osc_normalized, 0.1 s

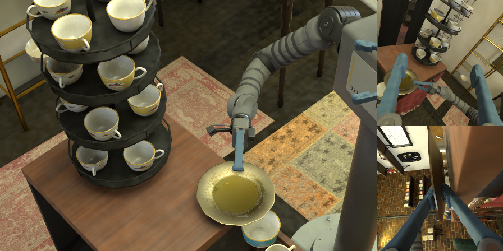R 526 -9 25, 53 85 1, 5 -2 -100, 2. L 309 170 464, 75 -63 -19, -55 -77 32, 124. Camera 1054 970 1480, -24 -62 -75, -90 43 -6

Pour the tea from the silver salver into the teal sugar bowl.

[0.000, 0.000, 0.000, 0.000, 0.000, 0.000, 1.00, 0.000, 0.000, 0.000, 0.000, 0.000, 0.000, -1.00]
